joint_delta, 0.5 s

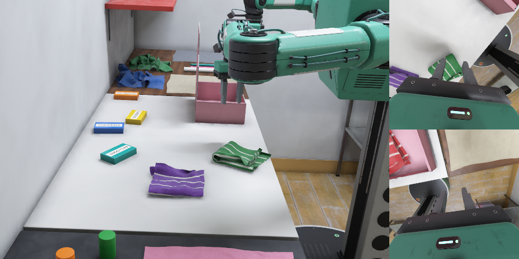R joints 83 100 -78 139 94 -92 39, 324 -433 192, 0 0 -100, -1 -100 0, 36. L joints 88 30 -91 123 88 -89 22, 432 63 147, -1 -1 -100, -94 -34 1, 40. Torso joints 617. Base. Camera 551 1363 570, -1 -93 -38, -100 -1 4

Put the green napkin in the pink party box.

R500500501500500500500500 L481574482522471517243500 B500500500
